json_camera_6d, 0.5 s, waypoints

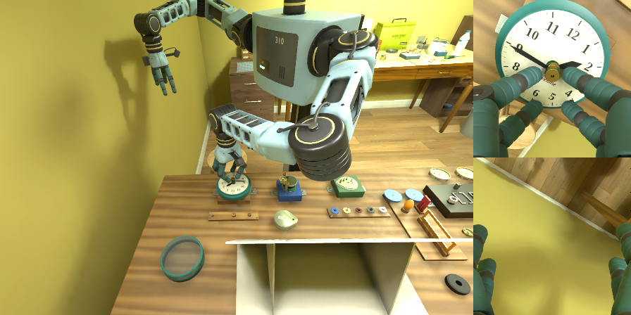R -296 -296 897, 7 77 64, 49 53 -69, 112, tips 19 -66 131, 19 66 131, -19 66 131, -19 -66 131. L -21 57 746, 7 77 64, -88 35 -33, 17, tips 18 17 131, 19 -17 131, -19 -17 131, -19 17 131. Base. Camera 1444, -6 -77 -64
{"right": {"position": [-0.296, -0.296, 0.897], "rotation": [0.869, -0.359, 0.342, 0.491, 0.530, -0.691], "gripper": 0.112, "thumb": [0.019, -0.066, 0.131], "index": [0.019, 0.066, 0.131], "middle": [-0.019, 0.066, 0.131], "ring": [-0.019, -0.066, 0.131]}, "left": {"position": [-0.021, 0.057, 0.746], "rotation": [0.475, 0.539, -0.696, -0.878, 0.350, -0.328], "gripper": 0.017, "thumb": [0.018, 0.017, 0.131], "index": [0.019, -0.017, 0.131], "middle": [-0.019, -0.017, 0.131], "ring": [-0.019, 0.017, 0.131]}, "base": [0.000, 0.000, 0.000]}

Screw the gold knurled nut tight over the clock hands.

{"right": {"position": [-0.295, -0.296, 0.897], "rotation": [0.869, -0.358, 0.343, 0.491, 0.531, -0.691], "gripper": 0.112, "thumb": [0.019, -0.066, 0.131], "index": [0.019, 0.066, 0.131], "middle": [-0.019, 0.066, 0.131], "ring": [-0.019, -0.066, 0.131]}, "left": {"position": [-0.031, 0.071, 0.731], "rotation": [0.974, -0.187, 0.125, 0.215, 0.611, -0.762], "gripper": 0.010, "thumb": [0.018, 0.012, 0.131], "index": [0.019, -0.012, 0.131], "middle": [-0.019, -0.012, 0.131], "ring": [-0.019, 0.012, 0.131]}, "base": [0.000, 0.000, 0.000]}
